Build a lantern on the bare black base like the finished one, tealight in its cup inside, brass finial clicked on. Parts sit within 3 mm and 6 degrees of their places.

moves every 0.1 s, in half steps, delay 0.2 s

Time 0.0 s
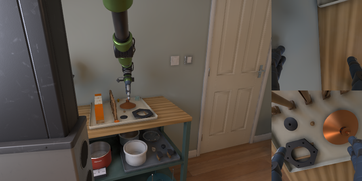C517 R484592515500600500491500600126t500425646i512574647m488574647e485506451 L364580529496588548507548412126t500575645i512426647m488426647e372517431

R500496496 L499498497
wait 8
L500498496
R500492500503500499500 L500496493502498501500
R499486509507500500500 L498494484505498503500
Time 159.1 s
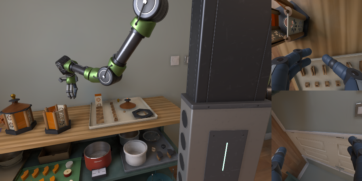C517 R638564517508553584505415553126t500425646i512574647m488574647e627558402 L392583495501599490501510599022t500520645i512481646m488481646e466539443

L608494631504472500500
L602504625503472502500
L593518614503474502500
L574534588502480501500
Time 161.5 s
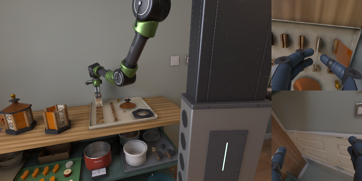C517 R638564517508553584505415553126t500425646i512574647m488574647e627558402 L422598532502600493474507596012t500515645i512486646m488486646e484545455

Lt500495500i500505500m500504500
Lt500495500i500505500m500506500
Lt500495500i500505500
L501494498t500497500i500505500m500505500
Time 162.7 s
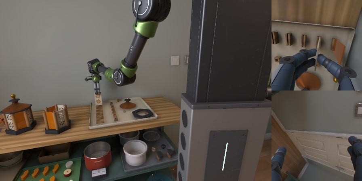C517 R638564517508553584505415553126t500425646i512574647m488574647e627558402 L422590532502600493474507596000t500508645i512493646m488493646e484544455

hold
L499480494500504500500
L495462490501512498500
L485444479503534499500
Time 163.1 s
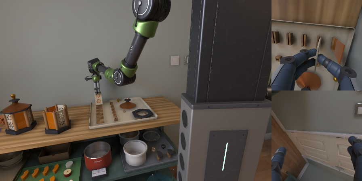C517 R638564517508553584505415553126t500425646i512574647m488574647e627558402 L422590532502600493474507596000t500508645i512493647m488493646e484544455

L475438465506558499500
L463442447512586508500
L455450433520606517500
L451460425523618534500
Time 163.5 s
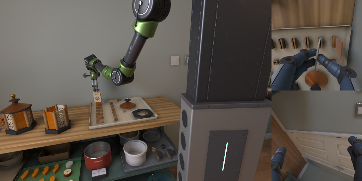C517 R638564517508553584505415553126t500425646i512574647m488574647e627558402 L419582528501600494494506600000t500508645i512493647m488492646e481543455

L452468424526620548500
L454472428521616563500
L456474429516612575500
L457474430507606585500
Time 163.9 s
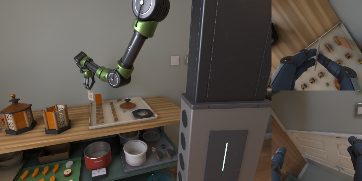C517 R638564517508553584505415553126t500425646i512574647m488574647e627558402 L411576517484598511553499585000t500508645i512493647m488493646e478544449

L456476429495602592500
L454476428480598594500
L452474426462596592500
L451472425445592589500
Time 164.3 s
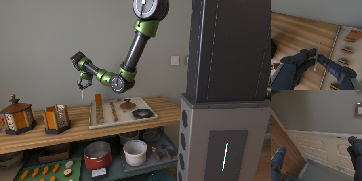C517 R638564517508553584505415553126t500425646i512574647m488574647e627558402 L402572507454582533585531543000t500508645i512493647m488492646e482549440

L447472423430588583500
L445472422417586573500t500493497i500508496
L443468423405586563500
L440466423397586546500
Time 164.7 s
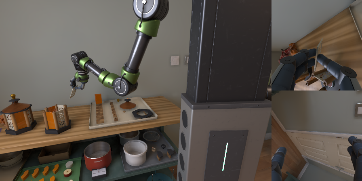C517 R638564517508553584505415553126t500425646i512574647m488574647e627558402 L393568495436565541567573486000t500508645i512493647m488492646e486552436

L440466423392586531500
L439466425394590513500
L441466426397592498500
L441466429405596482500
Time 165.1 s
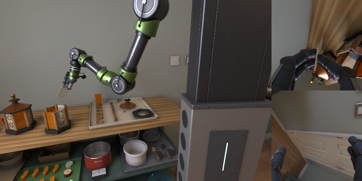C517 R638564517508553584505415553126t500425646i512574647m488574647e627558402 L384563483438570535526561425000t500508645i512493646m488492646e483550438

L443468433413600468500
L443468433426604457500
L443470433437608450500
L445472431452612445500
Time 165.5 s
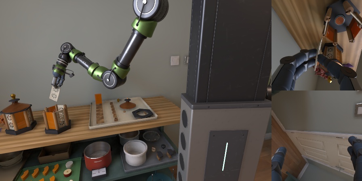C517 R638564517508553584505415553126t500425646i512574647m488574647e627558402 L374559472461590521481515403000t500508645i512494646m488492646e472544442

L446478432465612444500
L451494435479606458500
L457512441490594475500
L470530457499568490500
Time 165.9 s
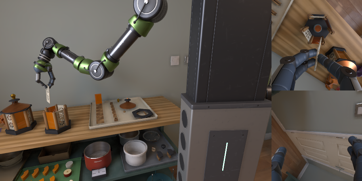C517 R638564517508553584505415553126t500425646i512574647m488574647e627558402 L366556462500600508430505429000t500508645i512494646m488492646e456532442

L484536473502542497500
L494530487
L500518496502508501500
L501506498
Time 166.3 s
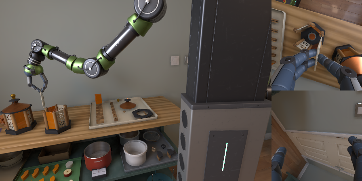C517 R638564517508553584505415553126t500425646i512574647m488574647e627558402 L361560455510599504410511459000t500508645i512494646m488492646e451528438

hold
hold
hold
hold
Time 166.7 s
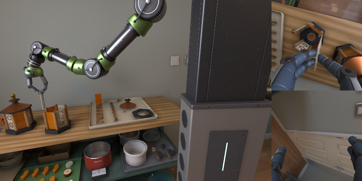C517 R638564517508553584505415553126t500425646i512574647m488574647e627558402 L361562455510599504409511461000t500508645i512494646m488492646e451529437

hold
L504496498
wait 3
L502498497501496498500
L503500495503494495500
L502506497
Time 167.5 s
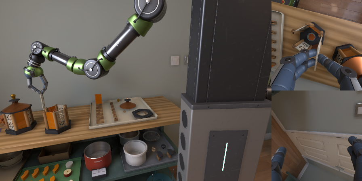C517 R638564517508553584505415553126t500425646i512574647m488574647e627558402 L361562455510599504409511461000t500508645i512494646m488492646e452529437

L502512497
hold
L502506497
hold
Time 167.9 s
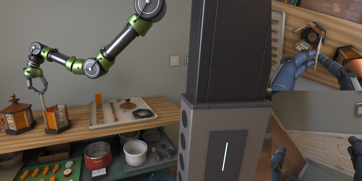C517 R638564517508553584505415553126t500425646i512574647m488574647e627558402 L361564455512599506410513458000t500508645i512494646m488492646e451528437

hold
hold
L504500498
L504502498
L504506498
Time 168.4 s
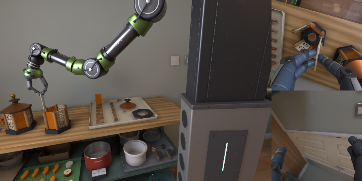C517 R638564517508553584505415553126t500425646i512574647m488574647e627558402 L361564455512599506410513458000t500508645i512494646m488492646e451528437

L503508499
hold
L501504498
hold
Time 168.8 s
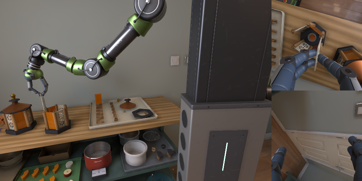C517 R638564517508553584505415553126t500425646i512574647m488574647e627558402 L361566455512599506410513458000t500508645i512494646m488492646e451529436

hold
hold
L504510498
L504526498
L504548498
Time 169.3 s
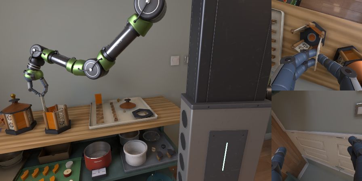C517 R638564517508553584505415553126t500425646i512574647m488574647e627558402 L361566455512599506410513458000t500508645i512494646m488492646e451529436

L504564498
L502576497
L502580497
L501582498
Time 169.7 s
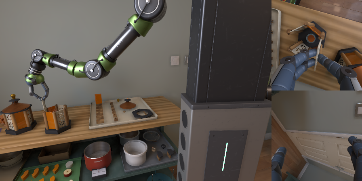C517 R638564517508553584505415553126t500425646i512574647m488574647e627558402 L361574455512599506410514458000t500508645i512494646m488492646e452530436

L504580498t500495499i500505498m500505498
L504568498t500498499i500502499m500502499
L504552498t500501500i500499500m500499500
L503530499t500502500i500498500m500498500
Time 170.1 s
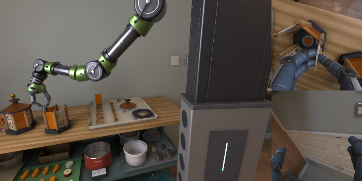C517 R638564517508553584505415553126t500425646i512574647m488574647e627558402 L361587455512599506410514458000t500509645i512493646m488492646e454531436

Lt500503500i500497500m500497500
Lt500504500i500496500m500496500
Lt500506500i500493500m500494500
L502498497i500494500m500495500
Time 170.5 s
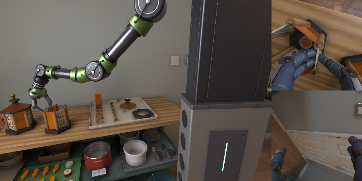C517 R638564517508553584505415553126t500425646i512574647m488574647e627558402 L361593455512599506410513458004t500512645i512491647m488490646e454532436

Li500495500m500496500
hold
Lt500501500
L501494498
L501480498
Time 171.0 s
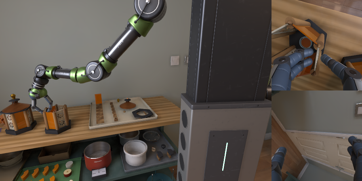C517 R638564517508553584505415553126t500425646i512574647m488574647e627558402 L361593455512599506410513458016t500517645i512484647m488484647e454532436

L503462499500496500500t500503500i500498500m500497500
L510440511497482501500
L520428525496462500500i500498500m500498500
L534436548494432506500
